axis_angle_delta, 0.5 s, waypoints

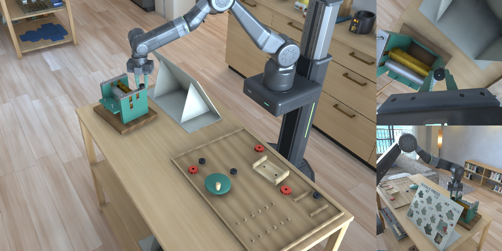R 669 -239 178, 0 0 -100, -75 66 0, 27. Base. Camera 1235 1060 1073, -41 -66 -63, -85 53 0

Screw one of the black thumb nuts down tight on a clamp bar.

rotation: -0.01 0.02 -1.00 7.0; gripper: 1.7
base: 0.0 0.0 0.0
